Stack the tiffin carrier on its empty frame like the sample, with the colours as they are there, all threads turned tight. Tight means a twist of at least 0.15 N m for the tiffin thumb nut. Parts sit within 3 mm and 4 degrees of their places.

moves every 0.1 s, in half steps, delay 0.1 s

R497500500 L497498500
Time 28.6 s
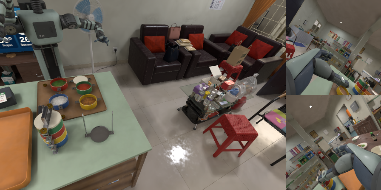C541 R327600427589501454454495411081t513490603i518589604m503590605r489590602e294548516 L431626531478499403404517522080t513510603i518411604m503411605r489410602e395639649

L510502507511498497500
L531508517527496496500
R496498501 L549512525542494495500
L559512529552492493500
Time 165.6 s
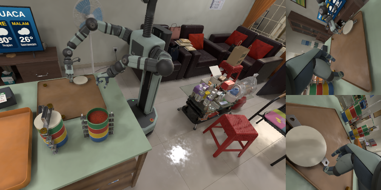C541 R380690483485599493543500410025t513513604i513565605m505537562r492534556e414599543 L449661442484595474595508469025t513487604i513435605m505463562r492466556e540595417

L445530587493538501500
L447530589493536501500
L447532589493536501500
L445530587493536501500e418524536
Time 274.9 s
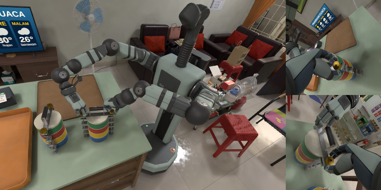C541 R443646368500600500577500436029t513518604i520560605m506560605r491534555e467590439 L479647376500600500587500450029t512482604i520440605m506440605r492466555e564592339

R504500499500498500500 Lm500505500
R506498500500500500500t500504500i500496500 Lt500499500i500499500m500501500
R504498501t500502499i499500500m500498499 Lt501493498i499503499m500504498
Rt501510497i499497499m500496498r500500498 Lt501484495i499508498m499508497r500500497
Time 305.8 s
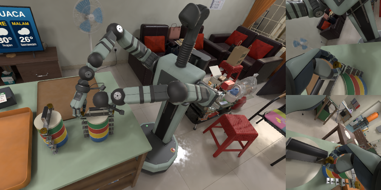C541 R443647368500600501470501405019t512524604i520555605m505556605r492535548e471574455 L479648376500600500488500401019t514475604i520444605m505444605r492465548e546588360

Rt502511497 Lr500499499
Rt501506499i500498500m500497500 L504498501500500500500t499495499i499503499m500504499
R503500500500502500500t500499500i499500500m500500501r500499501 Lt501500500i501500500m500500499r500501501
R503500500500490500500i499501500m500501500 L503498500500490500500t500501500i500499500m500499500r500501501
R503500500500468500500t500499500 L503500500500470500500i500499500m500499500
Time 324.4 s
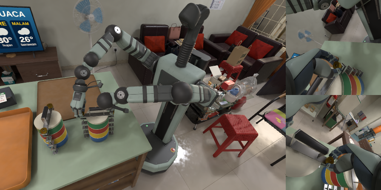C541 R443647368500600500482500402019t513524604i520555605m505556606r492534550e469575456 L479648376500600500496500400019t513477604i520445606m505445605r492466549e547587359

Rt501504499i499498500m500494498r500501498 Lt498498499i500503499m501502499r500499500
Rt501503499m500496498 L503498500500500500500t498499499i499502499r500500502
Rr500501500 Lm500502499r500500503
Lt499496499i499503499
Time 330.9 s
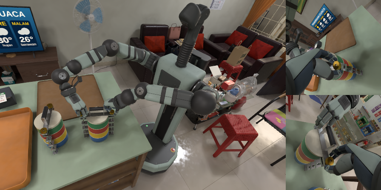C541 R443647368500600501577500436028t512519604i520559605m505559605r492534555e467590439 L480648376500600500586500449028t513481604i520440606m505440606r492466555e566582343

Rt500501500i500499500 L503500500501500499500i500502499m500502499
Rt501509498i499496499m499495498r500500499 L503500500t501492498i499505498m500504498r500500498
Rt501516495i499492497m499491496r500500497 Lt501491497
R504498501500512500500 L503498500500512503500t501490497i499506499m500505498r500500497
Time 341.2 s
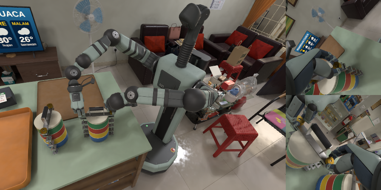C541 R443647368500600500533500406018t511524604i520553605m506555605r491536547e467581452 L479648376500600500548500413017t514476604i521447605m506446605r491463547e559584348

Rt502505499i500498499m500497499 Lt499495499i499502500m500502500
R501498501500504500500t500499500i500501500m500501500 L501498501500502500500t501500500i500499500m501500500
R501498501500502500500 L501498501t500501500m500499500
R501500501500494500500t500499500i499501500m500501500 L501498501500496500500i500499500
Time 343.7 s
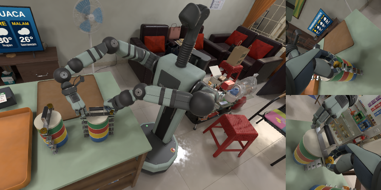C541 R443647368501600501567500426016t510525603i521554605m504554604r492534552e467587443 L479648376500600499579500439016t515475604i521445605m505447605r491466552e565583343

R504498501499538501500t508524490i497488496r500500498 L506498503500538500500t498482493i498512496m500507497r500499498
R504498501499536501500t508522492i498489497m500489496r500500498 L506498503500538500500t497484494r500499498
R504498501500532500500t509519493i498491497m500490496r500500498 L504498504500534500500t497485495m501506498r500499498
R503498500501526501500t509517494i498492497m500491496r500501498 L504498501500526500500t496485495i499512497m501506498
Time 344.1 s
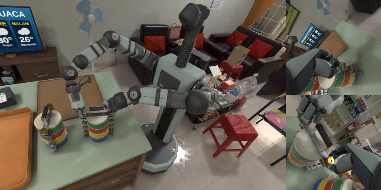C541 R443647368500600500544500410016t508525603i520554605m505555605r492534550e467582450 L479648376500600499558500419017t516475604i519444605m504447604r491466549e561584346

R503498500501516501500t509515496i498493498m500491497r500501498 L506498503500516500500t496483495r500499499
Rt509514496m500492497 Lr500499499
Rt510514496r500501499
Ri498494498 Lt495484495i499511497m500505498r500499499
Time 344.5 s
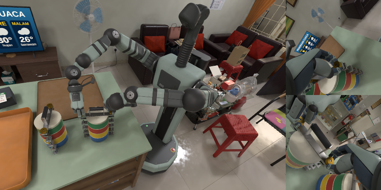C541 R443647368500600501532501405017t509524604i520554605m505555605r492535548e467580452 L479648376500600500548500412017t516475604i520444606m505447605r491464547e559584348

R504498501t507511497i499495498m500494498 Lt496489497i499508498m500504499
Rt502504499i500498499m500498499 Lt499496499i500503499m500501499
R504498501500502500500t499500500i501500500m500501500r500499500 L504498501500502500500t501500500i500499500m500499500r500501501
Rt500499500i500501500 Lt500501500
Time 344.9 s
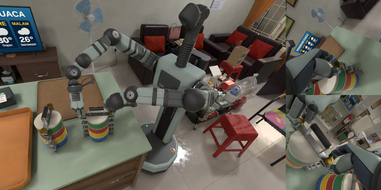C541 R443647368500600501532501405019t509523604i521554605m506555605r492536547e467580452 L479648376500600500547500412019t516476605i520444606m504446605r491464547e558584348

R504498501500496500500m500501500 L504500501500494500500i500499500m500499500
R503498500500470500500t501499500i499501500m500501500 L506500500500468500500t499501500i500499500m500499500
R503498500500444500500t501497500i500503500m500503500 L506498500500444500500t500502500i500497500m500497500e527506473
R503500500500432500500t500496500i500505500m500504500 L504498499500432500500t499505500i500496500m501494500r500501502
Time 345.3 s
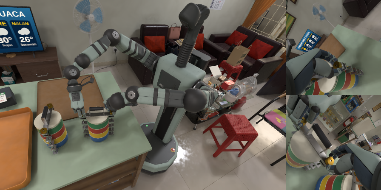C541 R443647368500600501546501411022t509522604i520556605m506557605r492535547e467583447 L479648376500600499561500421022t515478605i520442606m504444605r491465548e562584345

R503500500500434500500i500504500m500503500r500500501 L504500499500434500500t498505500i500498500r500501504
R504498501500458500500t502498500r500499504 L503498500501460501500t498502499r500501505
Rt503499500r500499505 Lm500499500r500501505
R503498503r500499505 L503498503500498500500t499499500r500500504
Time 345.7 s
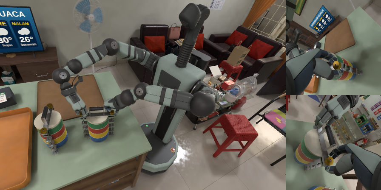C541 R443647368500600501576501435029t509519604i520560605m506560605r492534549e467589440 L480648376500600500586500448031t514483605i520439606m505439605r491466551e566583343

Rr500500504
Rr500500503
Rt501501501i499499500m500498500r500500502 Lt499499500i500503499m500501500
R501498501499500499500t501504501i499496500m500495500 Lt500495500i500507500m500505500
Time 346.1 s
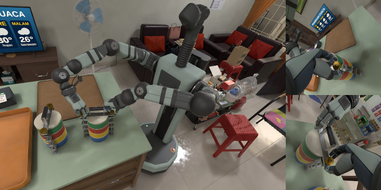C541 R443647368500600501576501435030t512518604i520560605m506561605r492534554e467590440 L480648376500600500586500449030t513482605i520439606m505439605r491466555e566583343

R503498503499498499500 L501498501500498500500t500495500i500506500
R503500503t500505500i500496500m500495500 Lt500495500i500505500m500505500
R503500503499502501500t500505500i500496500m499500500 L504500501500502500500t500499500i500502500m501500500
Rt500501500i500501500m500499500 L504500501500502500500t500491497i499506498m500503498r500500499
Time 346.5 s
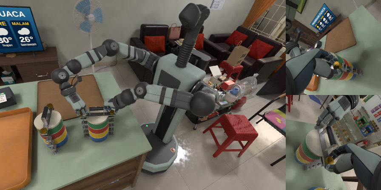C541 R443647368501600500577500436021t512522605i520557605m506556606r492534555e467590440 L479648376500600500586500450021t513478605i520445606m505444605r491466555e565583343

R501498501500500500500t501512497i499495499m500493498r500500499 L503500500500498500500t501483495i499509497m500507497r500500497
Rt502520492i499490497m500488495r500500497 L503498500500500500500t502482494i499511497m499509497
R504498501500502500500t502518493i499490497 L503498500500504500500t502481494i499511497m499509497
R504498501501518501500t502517494i499490497 L503498500500518500500r500500498
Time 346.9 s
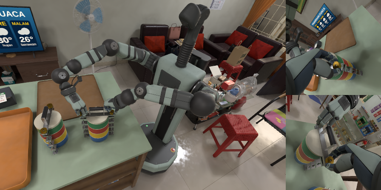C541 R443647368501600500577499436018t513525604i520556605m506556605r492534554e467590440 L480648376500600500586500449018t513476604i520446605m505445604r491466553e565583343

R504498501501532501500i499491498r500500498 L503498500500532500500t501482494r500500498
R504498501500538500500r500500498 L503498500500538500500t500483495i498510497m500507498r500500498
R503498503500540500500t504520493m499488496r500500498 L501498501499538501500r500499498
R503498503500538500500t505521493i498490497r500500498 L501498501500538503500t498483494i498511496r500499498
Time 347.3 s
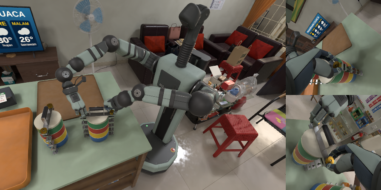C541 R443647368501600500562500422018t510525604i521554605m506556605r492534551e467585445 L479648376501600500574500433017t516475604i521446606m504446604r491466550e564584344

R503498500499536501500t507522492m499487495r500500498e496490524 L504498501501538501500t496482494r500499498
R503498500499532501500t508520493m499488495r500501498 L504500501500532500500t494484495i498510497m501505498r500499498
R504498501501526501500t509518494i497491497m499490496 L504498501500526500500t494486495m501504498
R504498501501516501500t510516495i497492498m499491497r500501499 L504498501500516500500t493486495i499510497r500499499
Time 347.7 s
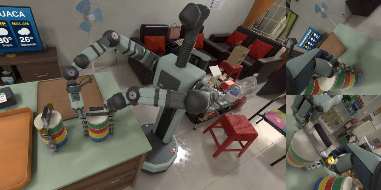C541 R443647368500600499539499408016t508526604i521554605m505554605r492534549e466582452 L479648376500600500554500416017t518476604i520445606m504447605r491464548e560584346

Rt510515496i498493498m500492497r500501499 Lt492486495
Rt511515496i498494498
Rt511514496m500493497r500501499 Lt492484495m500505498
Rt511513496 Lt493483494i499511497
Ri499494498
Rt511514496
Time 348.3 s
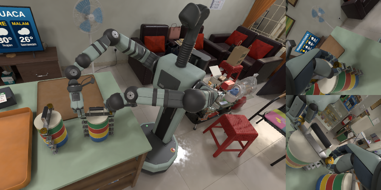C541 R443647368500600500533500405017t509525604i520554605m505554605r492536547e466581453 L479648376500600500548500412018t516476604i520445606m505446604r491464547e559584347

Rt512515496i499493498 L506498503t493483494
Rt512517495i498492498
Rm499493497 Lt497484495i498510497
hold
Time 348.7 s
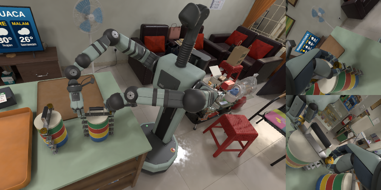C541 R442647368500600500533500405017t510525604i520554605m505554605r492536547e466581453 L479648376500600500548500412017t512476604i521446606m505447604r491464547e559584347

hold
Rt506509498i499496499m500496499 L506498503500502500500t499492498i500505499m500502499
R506498500500502500500t500499500i501500500m501500500 Lt500499500i501500500m500501500
Ri500501500m501501500 Lt500501500m500499500
R506498500500496500500m500501500 L504498501500496500500i500499500m500499500
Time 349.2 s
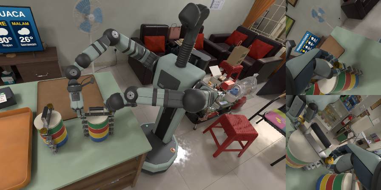C541 R442647368500600500532500405018t509524604i520555605m505554605r492536547e466581453 L479648376500600500548500412018t512477604i521445606m505446604r491464547e559584347

R504498501500470500500t501500500i499501500m500501500 L506500500500470500500m500499500
R503498500500444500500t501499500i500502500m500502500 L506500500500444500500t500500499i499498500m500499500e527506473
R503498500500432500500t502495500i500505500m500505500 L504498499500432500500t501504500i500495500m500495500
R503498500500434500500t503495500m500505500r500499504 L504498499500434500500i500495500m500494500r500501504
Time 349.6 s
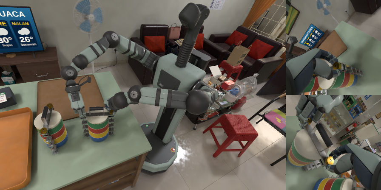C541 R443647368500600500558500419022t509522604i519557605m505556605r492536547e466586445 L480648376500600500571500430023t511479604i520443606m505444605r491464547e564584343

R501498501500460500500t503496500i500502500 L503498500500460500500t501503500m501494500
R503500503500486500500t502499500r500499504 L501498501500486500500t501501500m501498500r500501504
Rr500499504 Lr500501504
Rr500499504 Lm500501500r500501504
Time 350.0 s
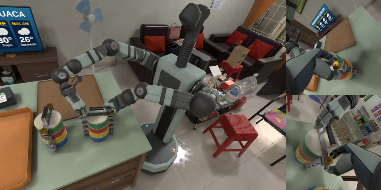C541 R443647368500600500577500436030t512518604i519560605m505561605r492535551e467590440 L480648376500600500586500450031t512482604i520439606m505438605r491465551e566583343

Lr500501503
Rr500500502
hold
R503496500 L501500499
hold
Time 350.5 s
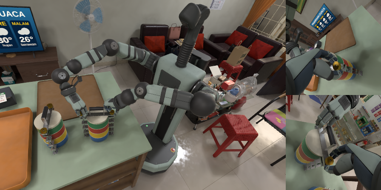C541 R443647368500600500577500436030t512518604i519560605m505561605r492534555e467590440 L480648376500600500586500450031t513482604i520439606m505439605r491466555e565583343

hold
R504500501
hold
Rt500503500i500497500m500497500 L503498500t500497500i499506499m500503500
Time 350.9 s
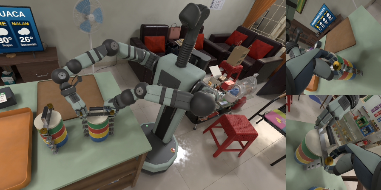C541 R443647368500600500577500436030t512518604i519560605m505561605r492534555e467590440 L480648376500600500586500449031t513482604i520439606m505439605r491466555e565583343

R504498504500498500500t500504500i500495500m500495500 L504498499501498501500t500495500i499507499m500504500
Rt500504500 Li500507499m500504500
Rt500504500i500495500m500495500 Lt500496500i500501500m500504500
Rt500504500i500499500m500495500 L503498500t500496500m500504500
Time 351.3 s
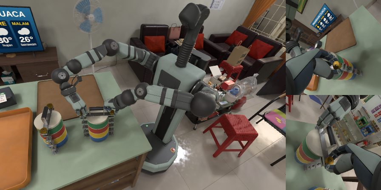C541 R443647368500600500577500436022t512522604i520556606m505557605r492534555e467590440 L480648376500600501587500450022t513478604i520443606m505442605r491466555e566583342

Rt500499500i500499500m500499500 Li499500500m500499500
Rt501512497i499493498m500495498r500500499 Lt500496499i499504499m500502499
Rt503523492i499487496m499490495r500500497 L503498500500502500500t501484495i499511497m500509497r500500499
R503500503499510501500 L503498500499510501500t503473489i498517495m499515494r500500497
R504498501499522501500t502522492i498488496m500488495 L503498500499520501500t503470486i498518494m499516493
R506498503500528500500r500500498 L504498501500528500500t503470486i497518494m499516493
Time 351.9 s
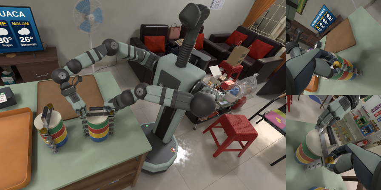C541 R443647368500600500573500432017t512524604i521554605m504555605r492534553e467588442 L480648376500600500584500446017t514474604i520444605m505445605r491466553e565583342

R504498501500532500500t503520493m500490496r500500498 L504498501500532500500t502471487r500500498
R504498501501530501500i498490497r500500498 L504498501500530500500t501473488i497517494m500514494r500500498
R504498501501526501500t506521493i498489497m499489496r500500498 L504498501500526500500t499475489i498516494m501512495r500500498
R503498500500518500500t507522492i498489496m500488495r500500498 L504498501500520500500t498477490i498515495m501511495r500499498
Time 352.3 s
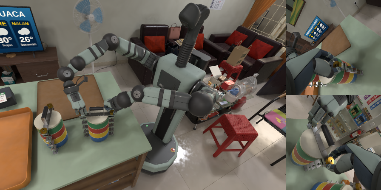C541 R443647369500600500559500419017t509524604i520553605m505555605r492534551e466584447 L479648376500600500572500430016t516474604i520444606m503446605r491466551e564584343

Rt509524491i498488496m500487495r500501498 Lt496479492i498514496m501510496r500499498
Rt509522492i498489496m499488495r500501498 Lt496480492i498513496r500499498
R501498501500502500500t510521493i498490497 Lt495480492i499513496r500499498
Lt494481493i499512496m501509497
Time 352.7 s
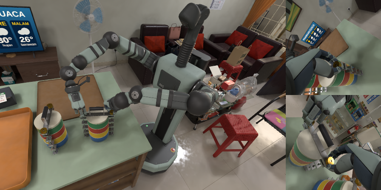C541 R443647369500600500552500415016t508524604i521552605m506555605r492535548e466583448 L479648376500600500565500424016t517474604i519444606m504446605r491465548e562584344

R503498500t510519494i497491497m500489496r500501499 Lt494482493r500499499
R503498500500506503500t510517494m500490496 L504498501500506500500t493482493
R501498499500516503500t510517495i497491497m500491497 L504498501500516500500t493483493m500508496
R501498499501522501500t510516495m500492497 L504498501500522500500i499511497
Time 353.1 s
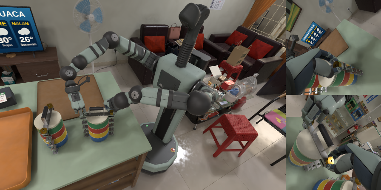C541 R443647369500600500551500414017t509525604i521554605m505554605r492536547e467583449 L479648376500600500564500424016t516474604i520445605m505446605r491464547e562584344

R504498501500520500500 L504498501500522500500
R504498501499516501500m500495498 L504498501500516500500t494479492i499511496m501509496
Lt494477491i498512496m501510496
R506498500500502500500t510516495
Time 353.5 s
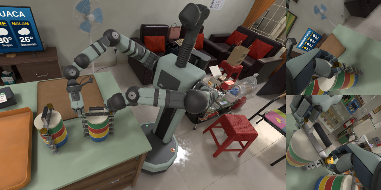C541 R442647369499600500537500407016t510524604i520554606m505553605r492536547e467581452 L480648376501600500553500415016t515475604i520446605m505446604r491464547e560584346

hold
hold
Lt493478491
hold
L504496501
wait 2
R507498501500500500500t506508498i499495498m500497499 L504496501500500503500t496489497i499505499m500505499
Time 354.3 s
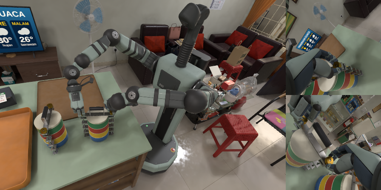C541 R442647368499600500537500407016t510524604i520554606m505553605r492536547e467581452 L480648376501600500553500415017t515475604i520446605m505446605r491464547e560584346

R507498501501498499500t499500500i500499500m500499500 Lt501500500i500500501m500501500
R507498501501496499500t500499500i500501500m500501500 Lt500501500i500499500m500499500
R507498501500496500500i500501500 L504498499500498500500
R506498503500496500500t502500500i500502500m500501500 L504498499500494500500t499500499i500499499m500499499
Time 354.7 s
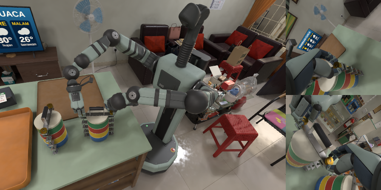C541 R443647369500600500539500408019t508522604i520555606m505554605r492536547e467581451 L480648376499600500553501415020t516477604i520445606m505444605r491464547e560584346

R504498501500492500500t502499500m500502500 L504498499500492500500t499501500
R503498500500474500500t502496500i500505500m500505500 L504498499500476500500t499505500i500496500m500496500e509508489
R503498500500456500500t503495500i500505500m500507500r500499504 L503500500500456500500t498505500i500496500m500495500r500501504
R504498499500450500500t502497500m500505500 L503500500500450500500t498503500r500502505
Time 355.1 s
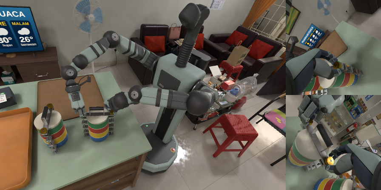C541 R443647369500600500556500417028t511519604i520559606m505559605r492536548e467584447 L480648376500600500569500428027t514481604i520441605m505440605r491464548e563584343

R503498500500452500500m500502500r500500505 L504498499500452500500m500499500r500502506
R503500503500470500500r500499505 L504498501500470500500r500501504
Lr500501503
Rr500499503 Lr500500502
